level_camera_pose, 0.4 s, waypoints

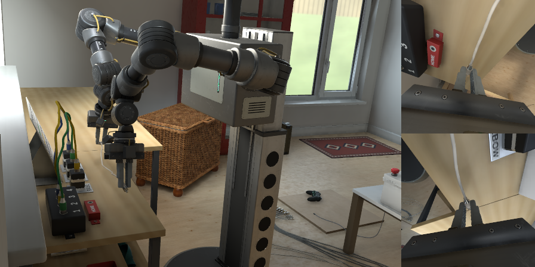R -347 531 1600, -15 96 25, -95 -7 -30, 12. L -192 533 1215, 7 95 -32, 84 12 53, 12. Base. Camera 601, 2 29 96, 100 -7 0
R413633650485596525405493470012 L452633554507595468584512553012 B500500500

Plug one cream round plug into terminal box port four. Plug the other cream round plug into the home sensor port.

R412624644490598483402488487000 L446625551479597490564521574000
